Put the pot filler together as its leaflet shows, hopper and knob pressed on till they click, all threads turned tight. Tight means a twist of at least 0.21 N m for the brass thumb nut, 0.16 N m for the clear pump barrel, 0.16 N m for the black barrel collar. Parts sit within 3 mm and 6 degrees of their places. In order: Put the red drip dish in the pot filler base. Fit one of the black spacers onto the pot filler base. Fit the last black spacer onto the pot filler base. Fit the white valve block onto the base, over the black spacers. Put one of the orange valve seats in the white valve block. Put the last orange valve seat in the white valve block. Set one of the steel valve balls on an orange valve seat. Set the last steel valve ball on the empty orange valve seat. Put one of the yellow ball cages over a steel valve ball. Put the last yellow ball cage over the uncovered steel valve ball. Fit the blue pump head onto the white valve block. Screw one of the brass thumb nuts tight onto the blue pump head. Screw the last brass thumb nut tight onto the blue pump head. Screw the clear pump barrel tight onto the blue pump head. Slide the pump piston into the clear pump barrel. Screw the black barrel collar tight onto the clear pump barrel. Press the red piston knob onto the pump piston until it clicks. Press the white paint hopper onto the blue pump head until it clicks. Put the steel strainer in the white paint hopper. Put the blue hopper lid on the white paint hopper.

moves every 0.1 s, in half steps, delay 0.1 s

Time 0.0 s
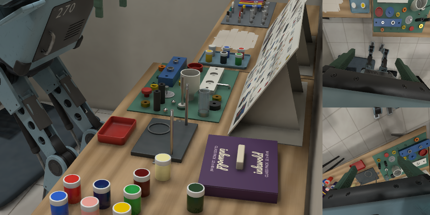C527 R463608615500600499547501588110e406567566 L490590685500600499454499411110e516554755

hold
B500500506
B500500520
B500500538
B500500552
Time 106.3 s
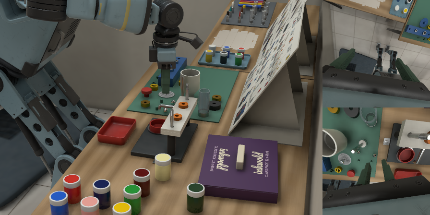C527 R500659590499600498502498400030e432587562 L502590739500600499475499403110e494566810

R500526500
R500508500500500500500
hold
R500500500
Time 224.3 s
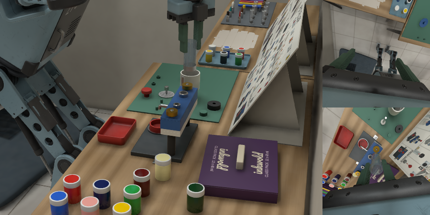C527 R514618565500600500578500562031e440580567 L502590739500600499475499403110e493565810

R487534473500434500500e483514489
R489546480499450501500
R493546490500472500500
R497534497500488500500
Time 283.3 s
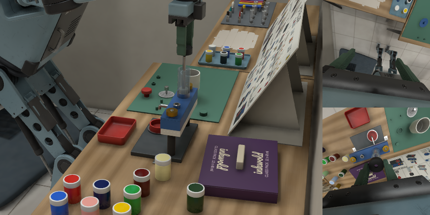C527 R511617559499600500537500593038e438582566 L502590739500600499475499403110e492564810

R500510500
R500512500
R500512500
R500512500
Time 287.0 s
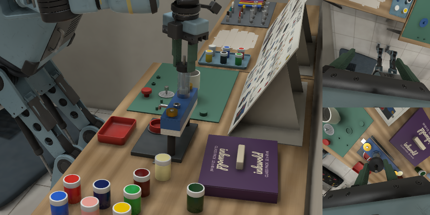C527 R511628559499600500561501421038e436586565 L502590739500600499475499403110e492564810

R503500500500606500500
R503500500500606500500
R503500500499608499500e496496499
R503500500499608499500
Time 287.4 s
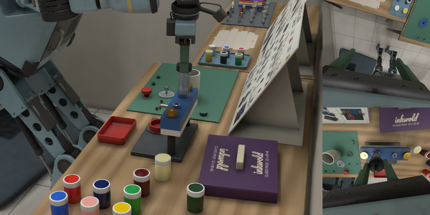C527 R511628559498600500487500401038e436586565 L502590739500600499475499403110e492564810

R503500500499608499500
R501500499500608500500
R501500499500608500500
R501500499499608499500e499494499
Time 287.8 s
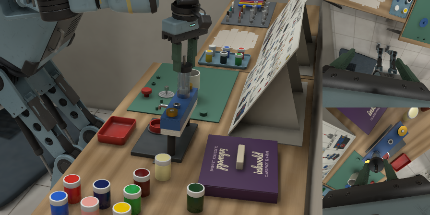C527 R511628559499600500420499440038e436586565 L502590739500600499475499403110e492564810

R501500499499608499500
R501500499500608500500
R501500499500608500500
R501500499500608500500
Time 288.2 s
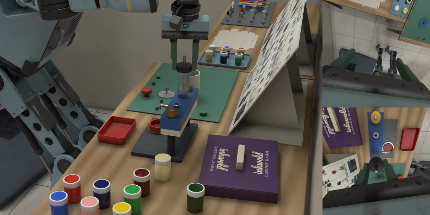C527 R511628559499600500401499516038e436585565 L502590739500600499475499403110e492563810

R501500499500608500500e499494499
R500500500500604500500
R500500500500586500500
R500500500500562500500
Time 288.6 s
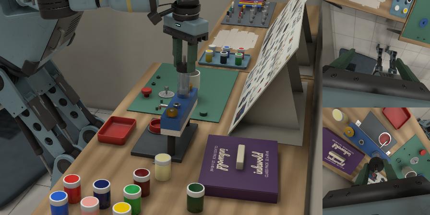C527 R511628559499600500442499581038e436585565 L502590739500600499475499403110e492563810

R500500500500534500500
hold
R500500500500502500500
hold
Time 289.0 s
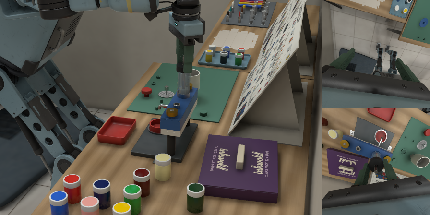C527 R511628559499600500468500595038e436585565 L502590739500600499475499403110e492563810

R500500500500496500510
R500500500500478500500
R500500500500454500500
R500500500500424500500
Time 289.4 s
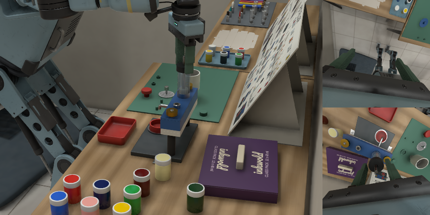C527 R511628559499600500462500592048e436585565 L502590739500600499475499403110e492563810

R500500500500402500500e499498499
R500500500500392500500
R500500500500390500500
R500500500500392500500
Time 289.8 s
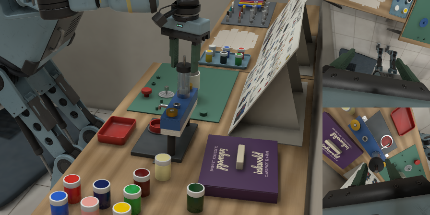C527 R511628559499600500413499549048e436585565 L502590739500600499475499403110e492563810

R500500500500392500500
R500500500500390500500e499498499
R500500500500390500500
R500498500500390500500
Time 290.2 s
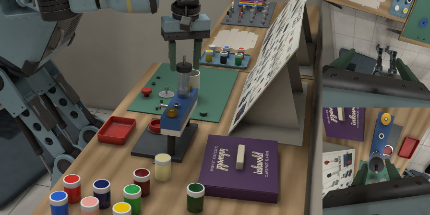C527 R511628559499600500404499471048e436585565 L502590739500600499475499403110e492564810

R500500500500390500500
R500502500500392500500
R500500500500390500500e499496499
R500500500500390500500
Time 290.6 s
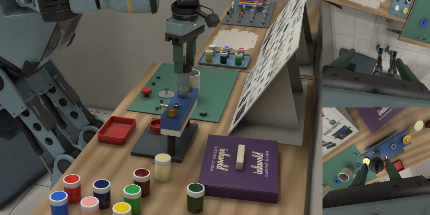C527 R511628559499600500455499410048e436586565 L502590739500600499475499403110e492564810

R500498500500390500500
R500500500500390500500
R500500500500392500500
R500500500500390500500
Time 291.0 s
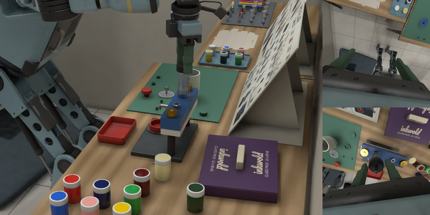C527 R511628559499600500535500406048e436586565 L502590739500600499475499403110e492564810

R500500500500390500500
R500502500500390500500e499494499
R500500500500390500500
R500498500500390500500
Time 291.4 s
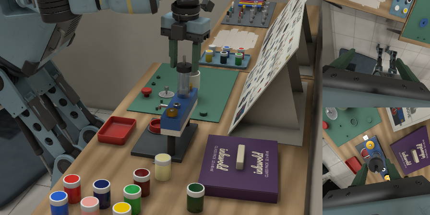C527 R511628559499600500592501461048e436586564 L502590739500600499475499403110e492564810

R500500500500392500500
R500500500500390500500
R500500500500390500500
R500502500500390500500
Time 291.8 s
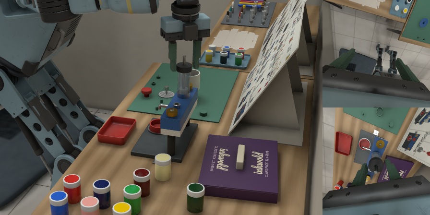C527 R511628559499600500592501540048e436587564 L502590739500600499475499403110e492564810

R500502500500394500500
R500500500499412501500e504494501
R500498500499442501486
R501498499500490500500
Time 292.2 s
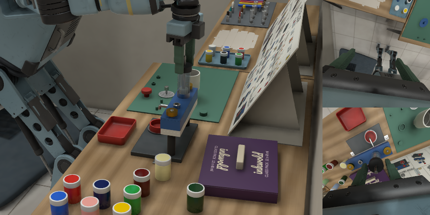C527 R511628559499600500540501592048e436587564 L502590739500600499475499403110e492564810

R500502500500534500500
R500502500500574500493
R500502500500598500500
R500502500500608500500
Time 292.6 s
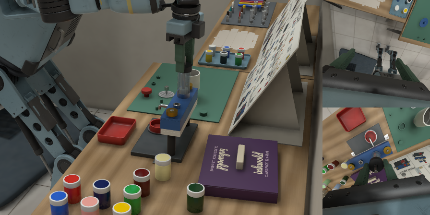C527 R511628559499600500556501583038e436587564 L502590739500600499475499403110e492564810

R500502500500610500504
R500502500501612499500e497494497
R501502501500610500500
R501502501500610500500
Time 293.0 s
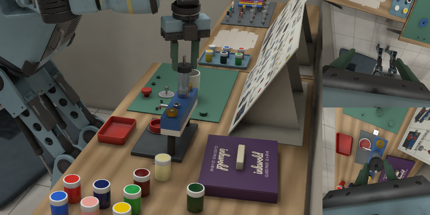C527 R511628559499600500599501517038e436586564 L502590739500600499475499403110e492564810

R501502501501610499500
R501502501500610500500
R501502501500610500500
R501502501499610499500e499494499
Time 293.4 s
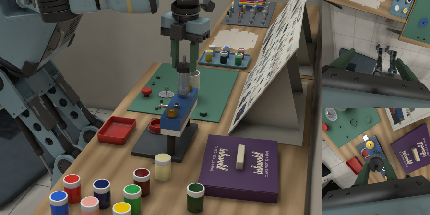C527 R511628559498600500580501440038e436586565 L502590739500600499475499403110e492564810

R501502501499610499500
R503502500501610499500
R503502500499610499500
R503502500499610499500
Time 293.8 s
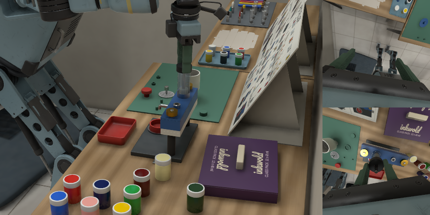C527 R511628559499600500512500401038e436586565 L502590739500600499475499403110e492564810

R503502500499610499500
R503502500500610500500e499494499
R501502499499610499500
R501502499499610499500
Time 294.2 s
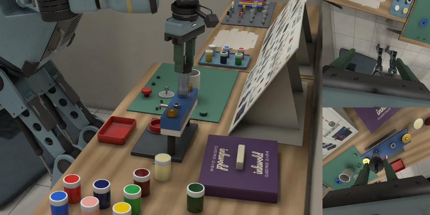C527 R511628559499600500436499424038e436586565 L502590739500600499475499403110e492564810

R501502499500610500500
R501502499500610500500
R501502499500610500500
R501502499500610500500e499494499
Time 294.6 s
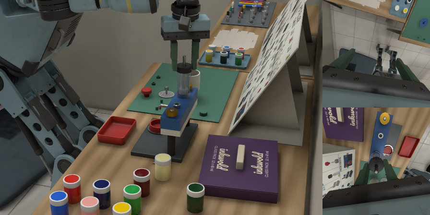C527 R511628559499600500400499494038e436586564 L502590739500600499475499403110e492564810

R501502499500610500500
R500502500500610500500
R500502500500608500500
R500502500500588500500
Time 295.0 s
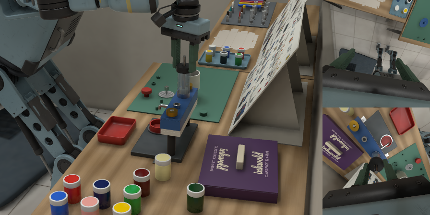C527 R511628559499600500427499569038e436585565 L502590739500600499475499403110e492564810

R500502500500564500500
R500502500500534500500
hold
hold
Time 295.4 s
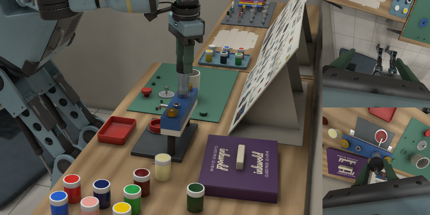C527 R511628559499600500468500595038e436585564 L502590739500600499475499403110e492564810

R500502500500478500510
R500502500500450500500
R500500500500422500500e499496499
R500498500500402500500
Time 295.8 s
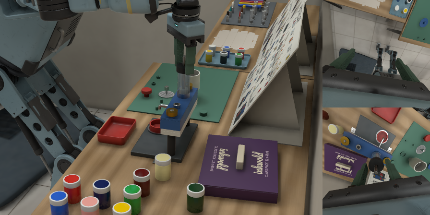C527 R511629559499600500453500588048e436585564 L502590739500600499475499403110e492564810

R500498500500392500500
R500502500500390500500
R501500499500390500500
R500500500500390500500
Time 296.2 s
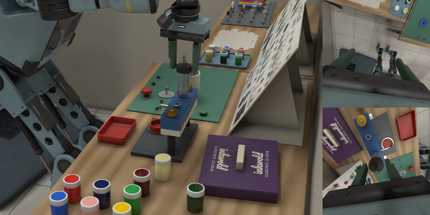C527 R511629559499600500405499531048e436586564 L502590739500600499475499403110e492563810

R500500500500390500500e499496499
R500500500500390500500
R500498500500390500500
R500500500500390500500
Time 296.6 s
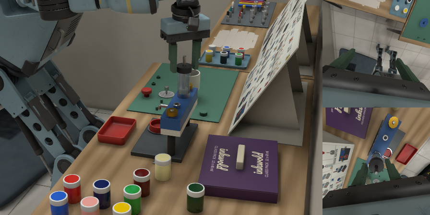C527 R511629559499600500412499452048e436585564 L502590739500600499475499403110e492564810

R500502500500390500500
R500500500500390500500
R500500500500390500500e499496499
R500500500500392500500
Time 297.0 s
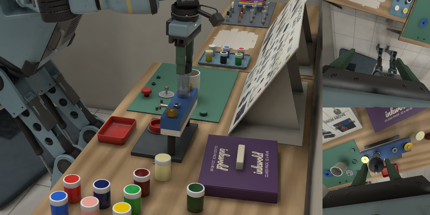C527 R511629559499600500475500403048e436586564 L502590739500600499475499403110e492564810

R500500500500390500500
R500500500500390500500
R500500500500390500500
R500500500500390500500
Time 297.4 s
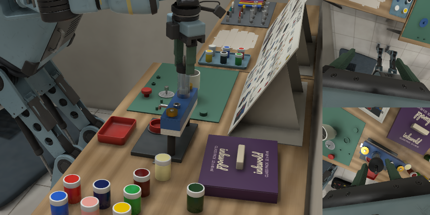C527 R511629559499600500553500415048e436586564 L502590739500600499475499403110e492564810

R500500500500390500500e503496500
R500500500500392500500
R500500500500390500500
R500502500500388500500
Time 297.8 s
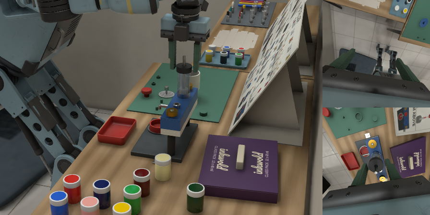C527 R511628559499600500598501480048e436586564 L502590739500600499475499403110e492564810

R500500500500390500500
R500500500500392500500
R500500500500390500500e503496500
R500500500500392500500
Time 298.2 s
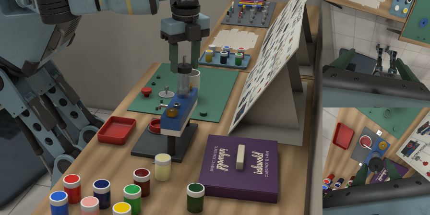C527 R511629559499600500582501558048e436587564 L502590739500600499475499403110e492564810

R500498500500414500500
R500500500500442500486
R500500500500488500500
R500500500500534500500
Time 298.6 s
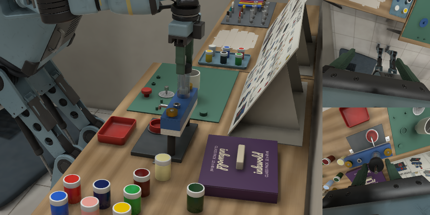C527 R511629559499600500532500595041e436587564 L502590739500600499475499403110e492564810

R500500500500574500500
R500500500500598500500
R500500500500608500493e500494500
R500500500500610500500
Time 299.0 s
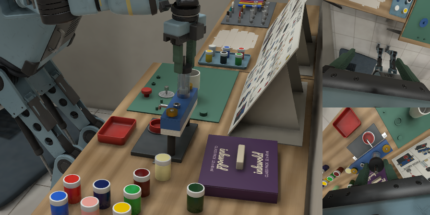C527 R511629559499600500570501571038e436587564 L502590739500600499475499403110e492564810

R500500500500610500504
R500500500500610500500
R501500501500610500500
R501500501500610500500e500494500
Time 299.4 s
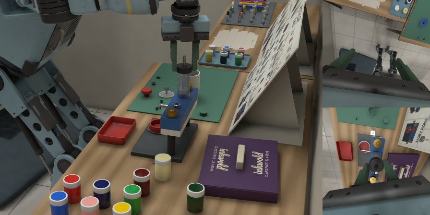C527 R511629559499600500600501498038e436587564 L502590739500600499475499403110e492564810

R501500501500610500500
R501500501500610500500
R501500501501610499500
R501500501501610499500
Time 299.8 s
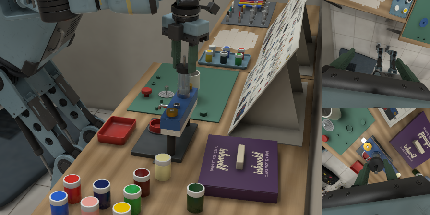C527 R511629559499600499567500426038e436586564 L502590739500600499475499403110e492564810

R501500501500610500500
R501500501500610500500e500494500
R503500500500610500500
R503500500500610500500
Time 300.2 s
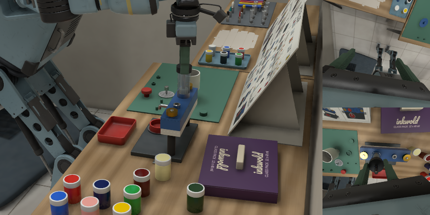C527 R511629559499600499491499400038e436586564 L502590739500600499475499403110e492564810

R501500499501610499500
R501500499500610497500
R503500500499610499500e499494499
R501500499500610500500
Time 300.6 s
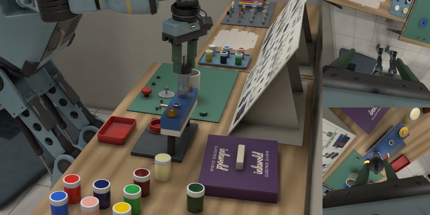C527 R511629559499600500422499438038e436586564 L502590739500600499475499403110e492564810

R501500499500610500500
R501500499500610500500
R501500499499610499500
R500500500499610499500e497494497
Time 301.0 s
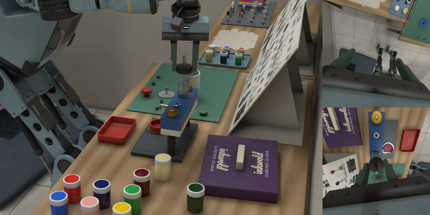C527 R511629559499600500401499514038e436586565 L502590739500600499475499403110e492564810

R500500500500612500500
R501500499500608500500
R500500500499588499500
R500500500499562499500
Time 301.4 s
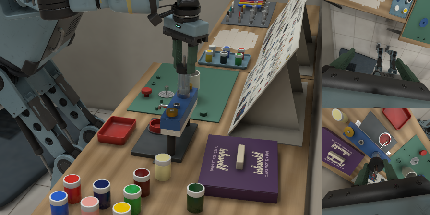C527 R511629559498600500442499581038e436585565 L502590739500600499475499403110e492564810

R500500500500534500500
hold
hold
R500500500500478500510
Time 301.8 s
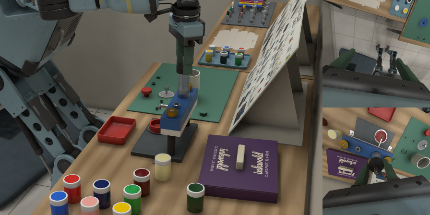C527 R511629559499600500468500595038e436585565 L502590739500600499475499403110e492564810

R500500500500454500500
R500500500500428500500
R500500500500408500500e499496499
R500500500500400500500
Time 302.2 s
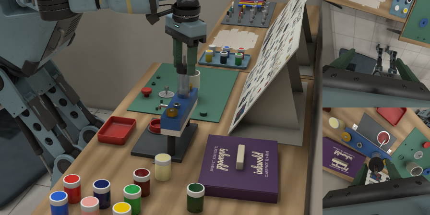C527 R511629559499600500440499580048e436586564 L502590739500600499475499403110e492564810

R500500500500398500500
R500502500500398500500
R501500499500398500500
R500498500500396500500
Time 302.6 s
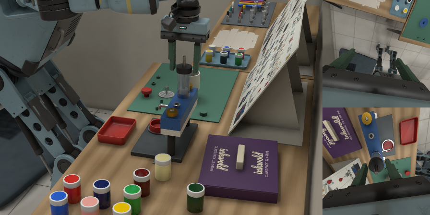C527 R511629559499600500402499518048e436586564 L502590739500600499475499403110e492563810

R500500500500396500500
R500500500500398500500e499496499
R500500500500398500500
R500500500500396500500
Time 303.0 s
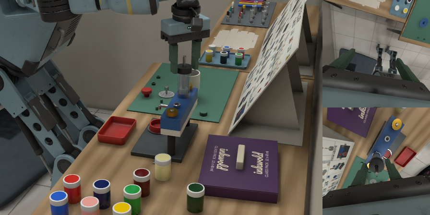C527 R511629559499600500416499445048e436586564 L502590739500600499475499403110e492564810

R500500500500400500500
R500500500500420500500
R500500500500446500477
R500500500500490500500
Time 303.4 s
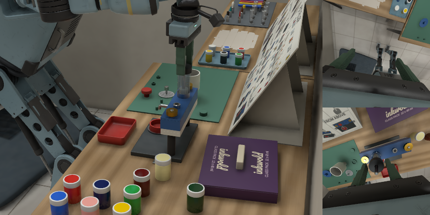C527 R511629559499600500471499404048e436586564 L502590739500600499475499403110e492564810

R500500500500534500500
R500500500500572500500e496492499
R500500500500594500500
R500500500500604500500
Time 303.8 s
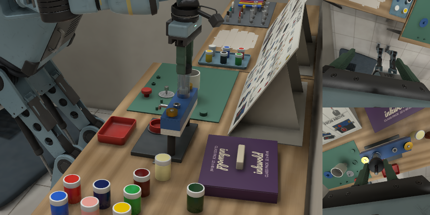C527 R511629559499600500455499411038e436586564 L502590739500600499475499403110e492564810

R500500500500606500500
R500500500500606500500
R501500501500606500500
R501500501500606500500
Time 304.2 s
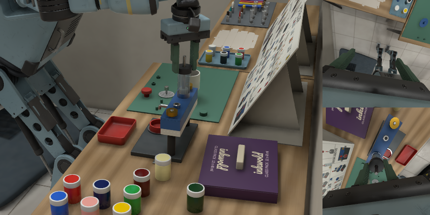C527 R511629559499600500405499468038e436586564 L502590739500600499475499403110e492564810

R501500501500604500500e496496499
R501500501500586500500
R501500501500562500500
R501500501500534500500
